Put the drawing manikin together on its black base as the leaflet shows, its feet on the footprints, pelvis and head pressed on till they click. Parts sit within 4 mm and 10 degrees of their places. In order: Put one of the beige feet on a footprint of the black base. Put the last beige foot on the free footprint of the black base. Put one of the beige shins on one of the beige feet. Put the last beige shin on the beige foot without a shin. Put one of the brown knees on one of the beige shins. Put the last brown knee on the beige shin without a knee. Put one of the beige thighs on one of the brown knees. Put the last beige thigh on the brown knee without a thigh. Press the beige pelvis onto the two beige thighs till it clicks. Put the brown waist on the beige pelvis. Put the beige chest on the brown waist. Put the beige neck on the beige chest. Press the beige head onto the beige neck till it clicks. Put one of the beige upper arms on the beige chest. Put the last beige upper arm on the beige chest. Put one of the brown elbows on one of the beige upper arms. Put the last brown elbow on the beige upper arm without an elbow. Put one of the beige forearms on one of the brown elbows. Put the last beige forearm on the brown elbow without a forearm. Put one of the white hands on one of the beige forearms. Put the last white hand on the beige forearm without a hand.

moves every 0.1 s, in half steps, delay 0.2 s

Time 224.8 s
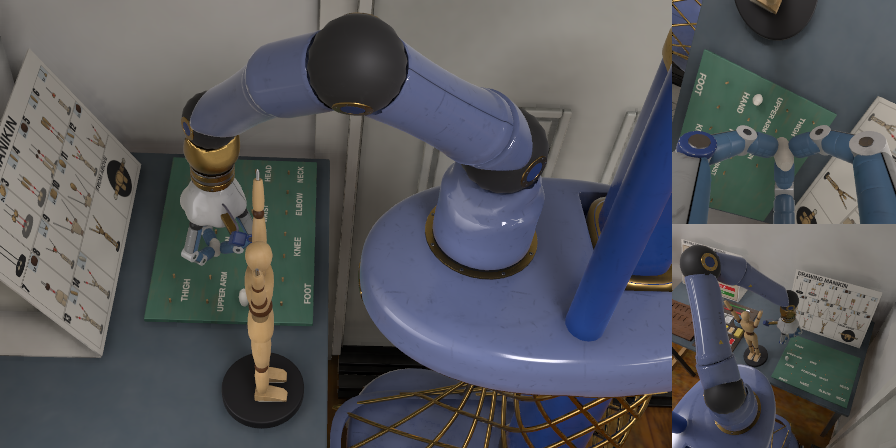C548 R463743458496600498400496504011t500486631i512506631m489507632e515627418

R468408437512488499500e552490464
R475408434512488499500e550492468
R492412430509490500500e555488472
R509414427509492500500
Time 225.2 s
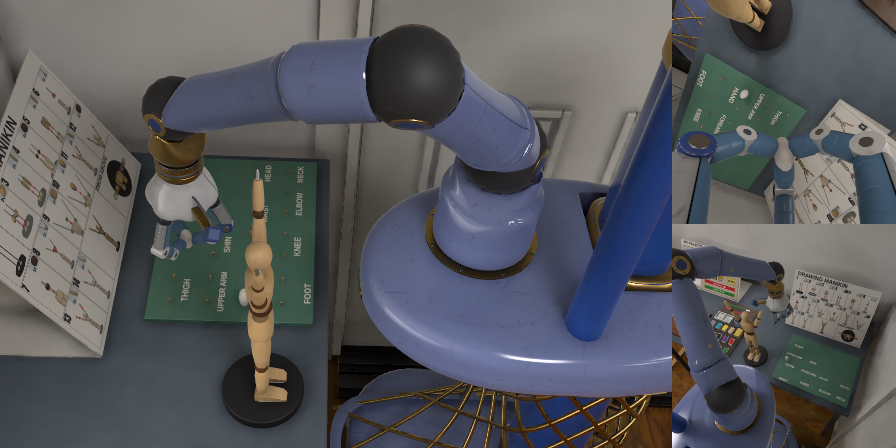C548 R456724445497600505400497495011t500486631i512506631m489507632e527625411

R530420426509492500500
R545428426507492499500
R556432427507494499500
R560434426508494497500e578488494
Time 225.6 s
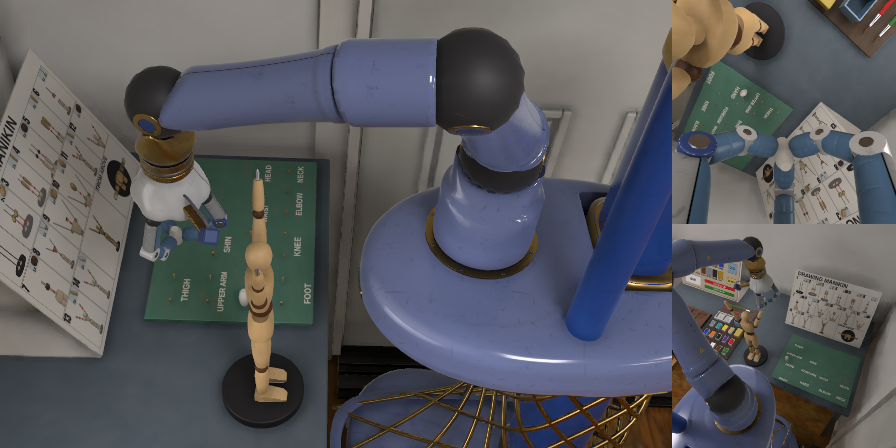C548 R460706430495599511401497489011t500486631i512506631m489507632e542620408

R562434427508494497500e573494494
R562434427505494498500e568496496
R561438429505494498500
R560444433508492497500
